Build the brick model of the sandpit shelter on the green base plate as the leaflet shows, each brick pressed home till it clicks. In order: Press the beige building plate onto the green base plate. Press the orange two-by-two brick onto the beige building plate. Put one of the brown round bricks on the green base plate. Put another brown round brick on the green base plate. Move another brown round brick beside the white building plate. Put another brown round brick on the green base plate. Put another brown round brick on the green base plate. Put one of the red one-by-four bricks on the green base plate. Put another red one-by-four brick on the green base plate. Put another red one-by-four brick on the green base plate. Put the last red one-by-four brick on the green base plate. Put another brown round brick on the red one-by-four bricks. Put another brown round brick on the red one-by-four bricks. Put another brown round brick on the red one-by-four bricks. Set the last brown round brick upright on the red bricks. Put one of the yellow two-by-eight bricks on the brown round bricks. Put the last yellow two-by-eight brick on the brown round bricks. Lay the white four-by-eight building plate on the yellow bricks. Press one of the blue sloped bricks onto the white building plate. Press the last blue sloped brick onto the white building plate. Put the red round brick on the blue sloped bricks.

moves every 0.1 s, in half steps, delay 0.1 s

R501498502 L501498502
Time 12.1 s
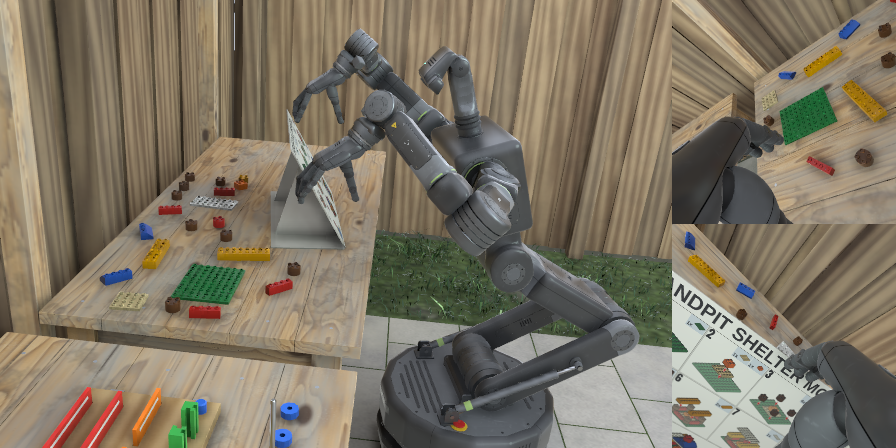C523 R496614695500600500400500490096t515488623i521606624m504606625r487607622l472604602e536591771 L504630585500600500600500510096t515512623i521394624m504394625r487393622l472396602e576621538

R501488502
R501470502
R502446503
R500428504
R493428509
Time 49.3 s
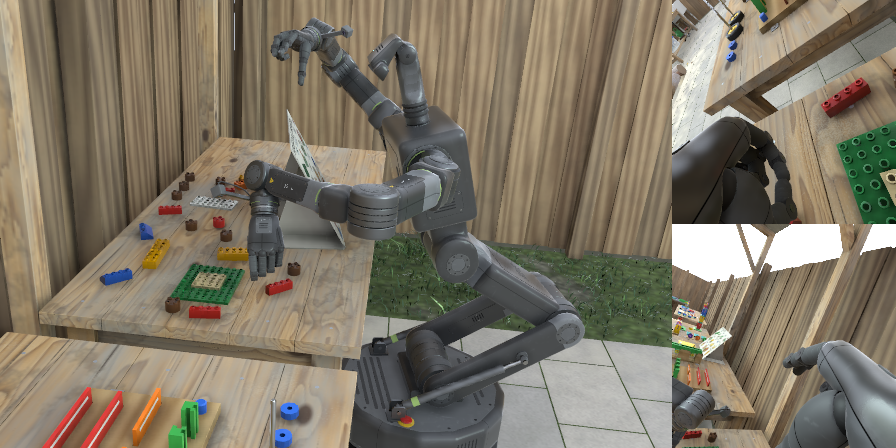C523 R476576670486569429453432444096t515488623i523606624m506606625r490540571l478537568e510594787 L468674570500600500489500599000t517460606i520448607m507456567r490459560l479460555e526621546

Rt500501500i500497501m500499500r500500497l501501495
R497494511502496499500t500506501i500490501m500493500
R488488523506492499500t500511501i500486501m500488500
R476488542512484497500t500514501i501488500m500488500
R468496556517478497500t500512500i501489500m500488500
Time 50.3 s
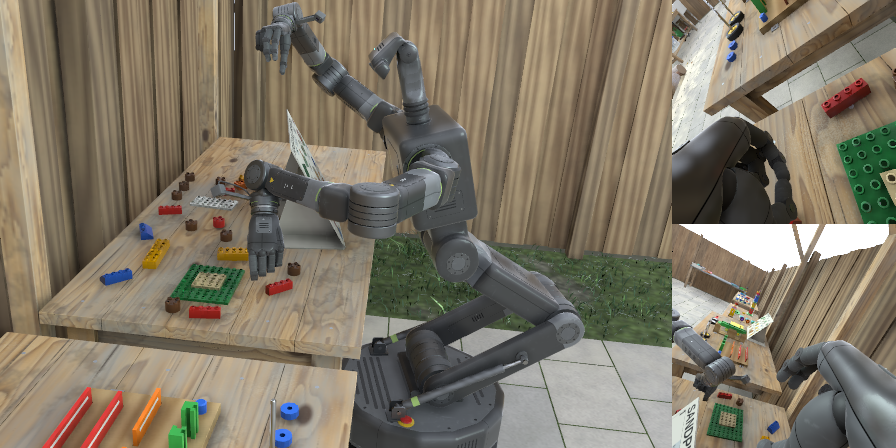C523 R466578690505582443471447420059t515510624i524584626m506584625r490540566l479539560e503601785 L468674570500600500489500599000t517460606i520448607m507456567r490459560l479460555e527621546

R459536576525468504500t500503500i500498500m500498500
R459542576526468505500t500511499i499494499m500494499r500500498l500500498e476496472
R459548576526468508500t500501500i500499500m500499500r499500500l500500501
R461554575524466509500t500497500r500500501l500500501
R461560575525466511500r500500501
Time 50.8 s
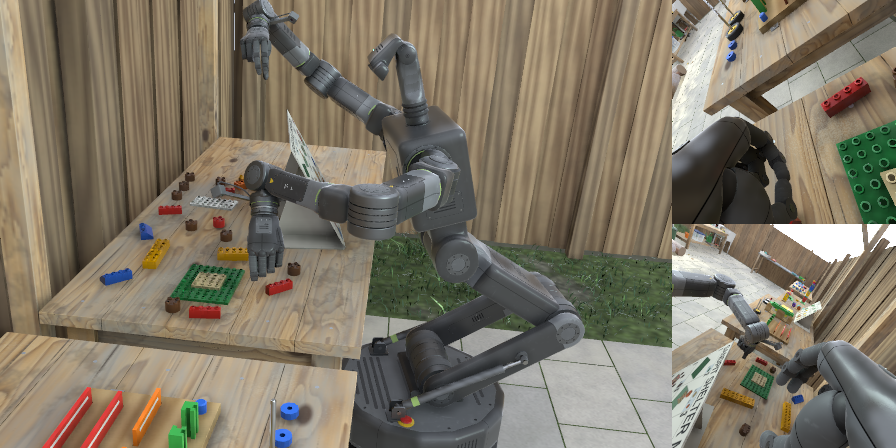C523 R456589709514592463497464407050t515515624i523581625m506581625r490540565l479539559e497603780 L468674570500600500489500599000t517460606i520448607m507456567r490459560l479460555e527621546

R462570574523468512500
R464576573522470513500
R466584569521472511500e489514490
R468588563519472512500
R472592559517474513500
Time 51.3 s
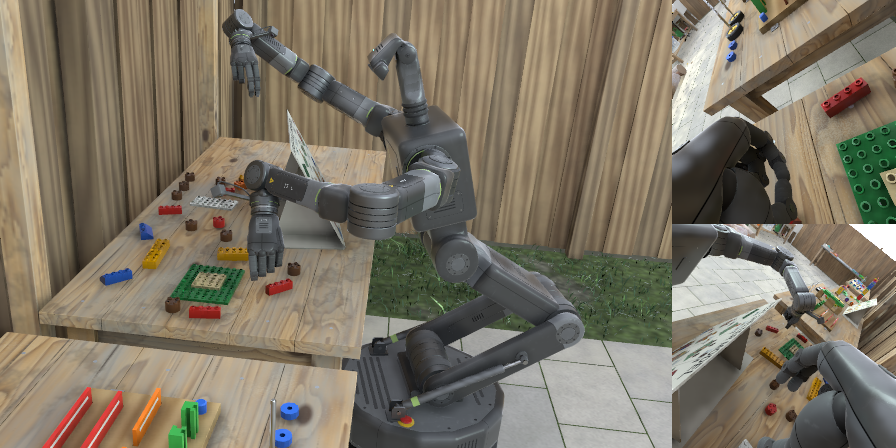C523 R446607727512598484524481405056t515511624i524582626m506582625r490540566l479539560e492606775 L468674570500600500489500599000t517460606i520448607m507456567r490459560l479460555e527621546

R473600553514476512500
R477602548512480512500e501532513
R481606542509484511500
R484608535508486509500
R487610529507488508500
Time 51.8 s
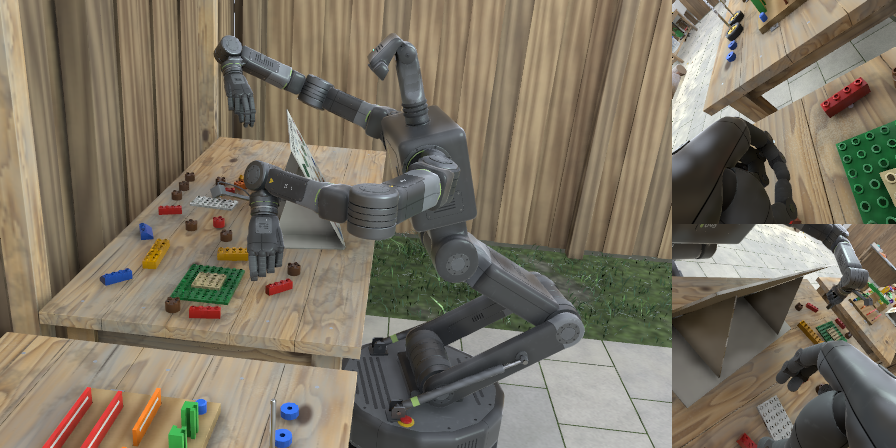C523 R440632740505600495542494409056t515511624i524582626m506582625r490540566l479539560e492613778 L468674570500600500489500599000t517460606i520448607m507456567r490459560l479460555e527621546

R488612523506490506500
R493614520504492507500e507544517
R496608514503494505500e508540514
R499600510502496503500e506536510
R499582503
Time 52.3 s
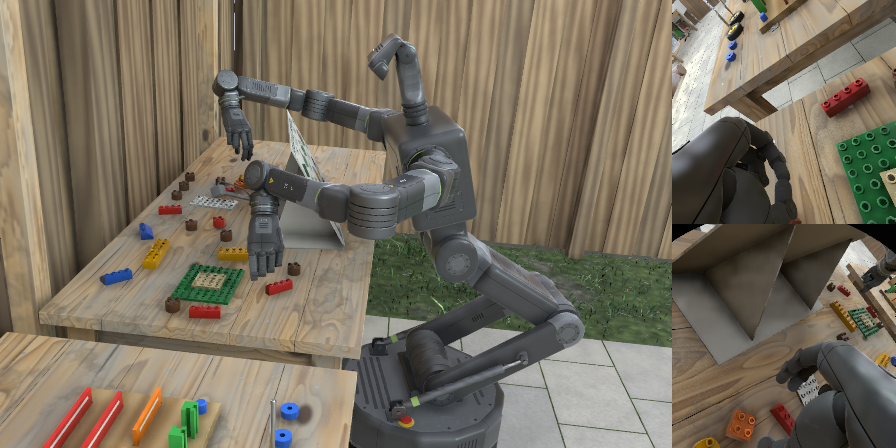C523 R437660745501600499548499412056t515511624i524582626m506582625r490540566l479539560e494624782 L468674570500600500489500599000t517460606i520448607m507456567r490459560l479460555e527621546

R500562500
R502534499
R503514501
hold
hold
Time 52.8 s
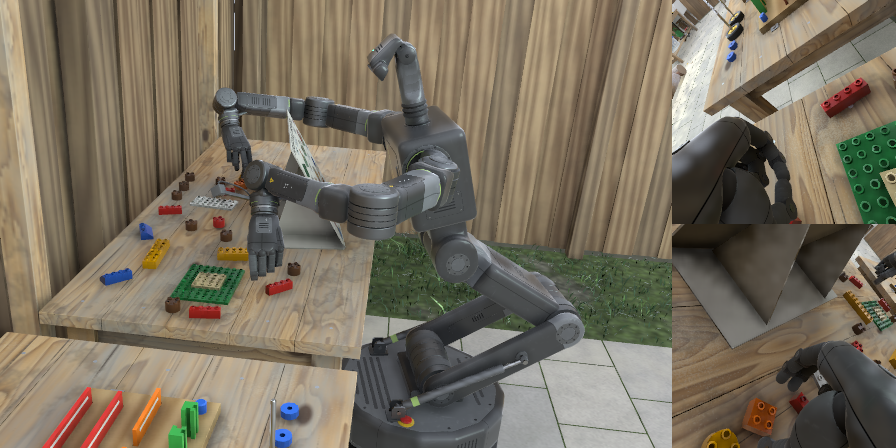C523 R437671745500600500549499413056t515511624i524582626m506582625r490540566l479539560e495630783 L468674570500600500489500599000t517460606i520448607m507456567r490459560l479460555e527621546

hold
hold
R502496499
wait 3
R502516499500486500500t500505500i500496500m500496500
R501536497500476500500t500506500i500495500m500495500
R501546497500480500500i500495500m500495500
R501538497t500504500i500495500m500495500
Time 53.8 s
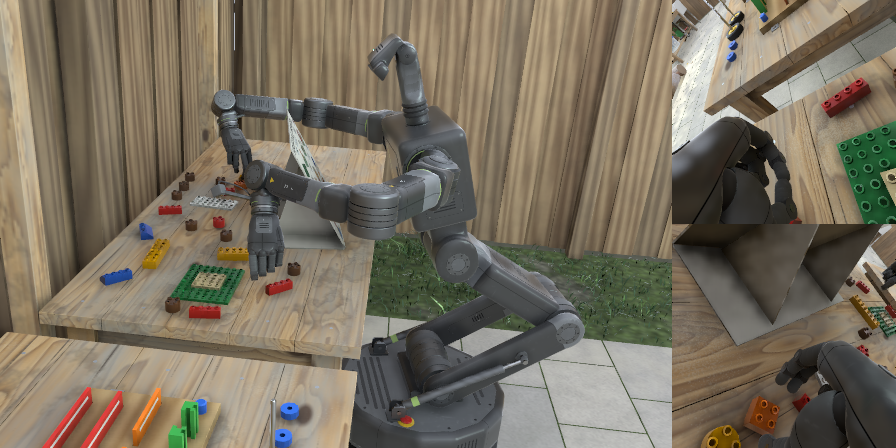C523 R437674745500600500555499417049t515515624i524579626m506579625r490540566l479539560e493631781 L468674570500600500489500599000t517460606i520448607m507456567r490459560l479460555e527621546

R503526501501498502500t500504500i500494500m500495500
R503514501i500494500m500495500
Rt500504500i500494500m500495500
R502500499t500504500i500494500m500495500
Rt500504500i500494500m500495500
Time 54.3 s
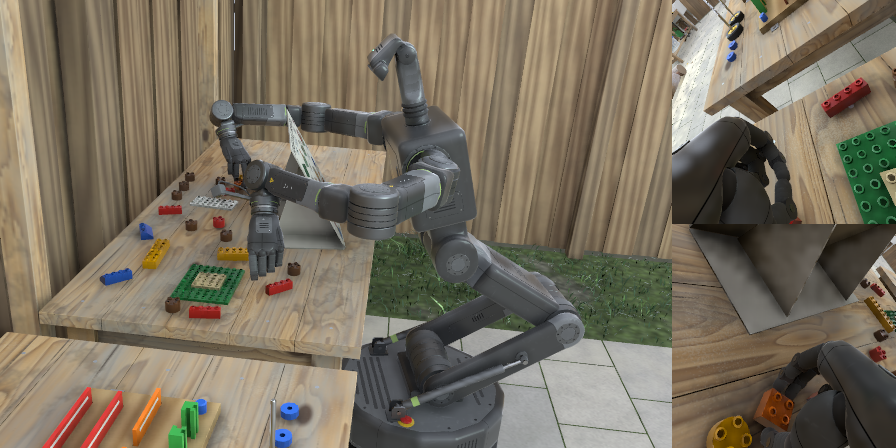C523 R436681745500600500559500419035t515521624i524570626m506571625r490540566l479539560e493634780 L468674570500600500489500599000t517460606i520448607m507456567r490459560l479460555e527621546

Rt500504500i500494500m500495500
Rt500499500i500499500m500495500 Lt501498499
Rt500505499i499496499m500498499
Rt501516496i499492497m500495497r500500498l500500498
R503494501t502526493i498488496m500491496r500500497l501500497
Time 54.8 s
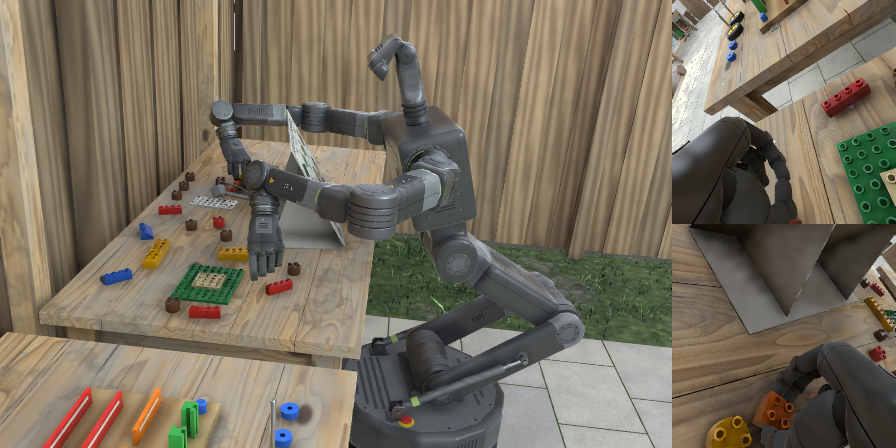C523 R436681745500600500559500419029t515522625i524565626m506566626r490540566l479539560e493634780 L468674570500600500489500599000t517460606i520448607m507456567r490459560l479460555e527621546

R503476501t503527492i498487496m500489496r500500497
R503452501r500500497l501501497
R502424499500502500500i498486496r500500497e495466496
R501402497500504500500r500500497l500500498e493456492
R500384496500506500500m499488495r500500497l500500498e491450489
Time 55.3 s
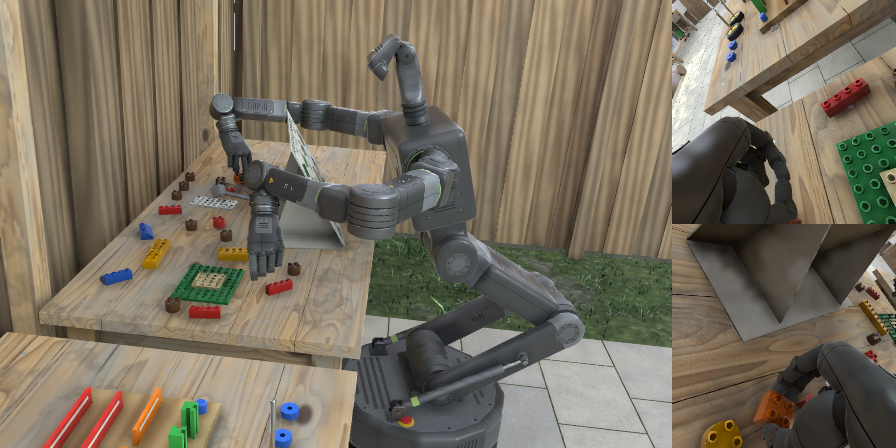C523 R436673745500600500558500419026t515524624i523565626m507566625r490540562l479540555e493631780 L468674570500600500489500599000t517460606i520448607m507456567r490459560l479460555e527621546

R500376493500510500500e489450486
R498372489500514500500r500501497l500501498e489446481
R497370488500518500500
R496372486500524500500
R494376482500530500500m500489496r499501499l500501499
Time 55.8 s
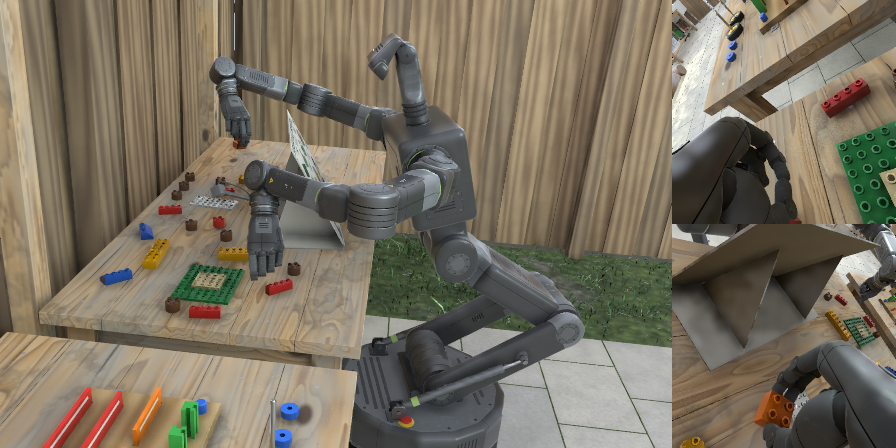C523 R436644743500600500551500414026t515524624i523565626m506566625r490541558l479541552e491618778 L468674570500600500489500599000t517460606i520448607m507456567r490459560l479460555e527621546

R493382476500538500500
R492392475502540499500e497444472
R491404473500544500500r500501499l500500499e501448478
R491416473500544500500e504454484
R491432473500544500500e506462487
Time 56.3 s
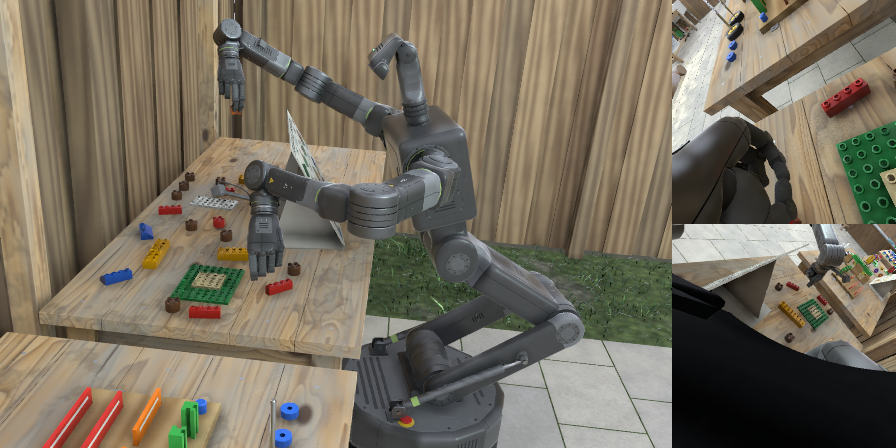C523 R433617738500600500522500403026t515524624i523565626m507566625r490542556l478542551e490605772 L468674570500600500489500599000t517460606i520448607m507456567r490459560l479460555e527621546

R490444476500542500500
R490452476501542502500
R492458475501544502500
R494464474500544500500
R492470475498544501500
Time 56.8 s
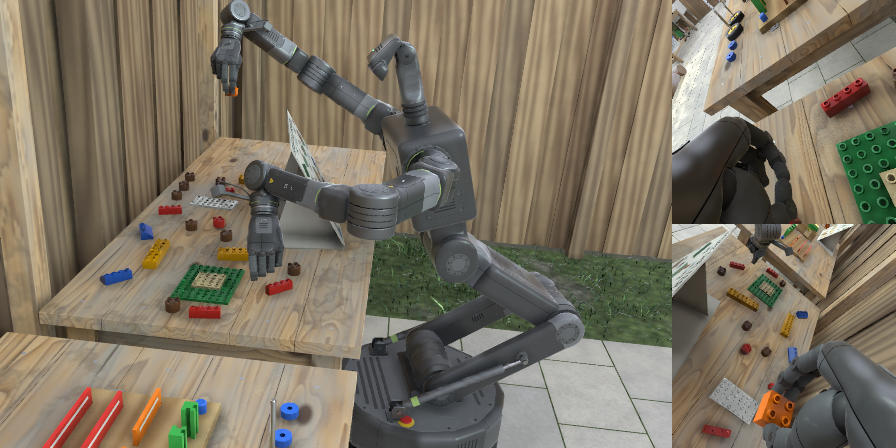C523 R431604731500600500486500401026t515524624i523565626m507566625r490542556l478541551e492597770 L468674570500600500489500599000t517460606i520448607m507456567r490459560l479460555e527621546

R489474474498542501500
R490480476500542500500 Lt500498499
R493484476500536500500
R496490481501530502500
hold
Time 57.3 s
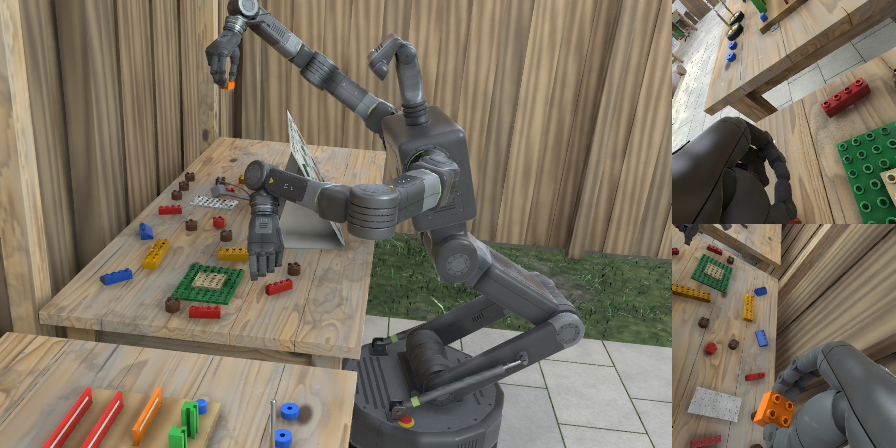C523 R428598725501600500453500412026t515524624i523565626m507566625r490542556l478541551e494595771 L468674570500600500489500599000t517460606i520448607m507456567r490459560l479460555e527621546

hold
R501498502
R503498501498500501500
hold
R503498501
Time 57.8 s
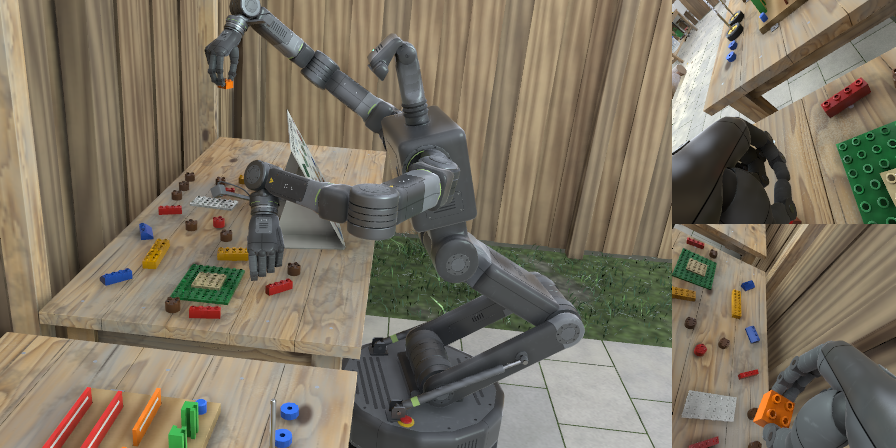C523 R427598724500600500447500415026t515524624i523565626m507566625r490542556l478541551e495594772 L468674570500600500489500599000t516460606i520448607m507456567r490459560l479460555e527621546

Re501492497 L499486498
L497468495e501478502
L488448484500502500500e505458501
L477434465500504500500e509440504
L461430446500508500500e508430509
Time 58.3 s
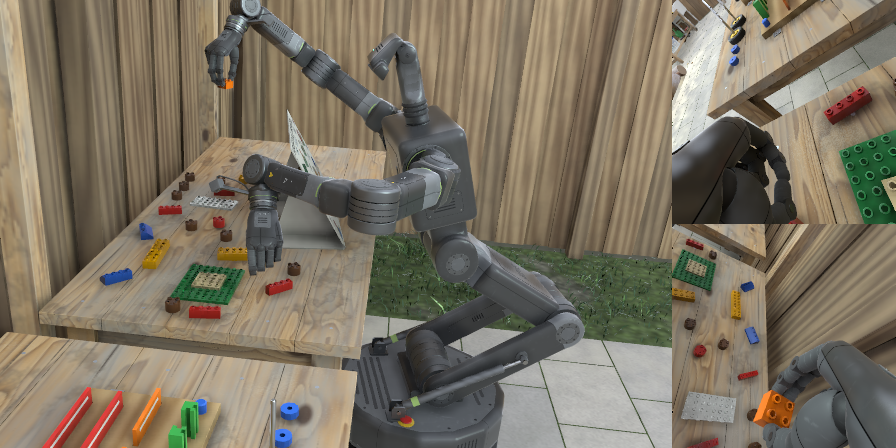C523 R427598724500600500447500415026t515524624i523565626m507566625r490542556l478541551e495594772 L467669568500600500489500599000t516460606i520448607m507456567r490459560l479460555e527617546

L450430427500510500500e508440509
L446438416500512500500e503464510
L446448409500512500500e499484505
L448454405498516501500e498492504
L453450400499518503500e498490504
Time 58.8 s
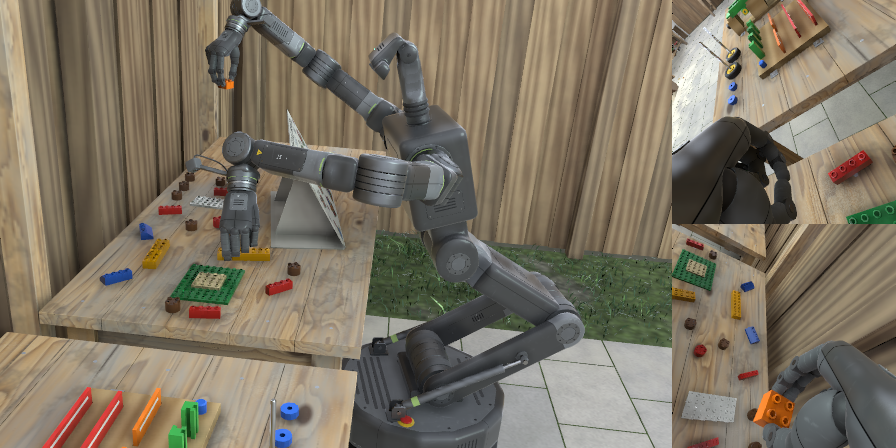C523 R427598724500600500447500415026t515524624i523565626m507566625r490542556l478541551e495594772 L456655551501600501497499600000t516460606i520448607m507456567r490459560l479460555e529606548

L478452399498524501500e517498493
L511454405498530501500e542506477
L554462426498532501500e577512461
L589472461499530503500e602524453
L610480497499526503500e615536455
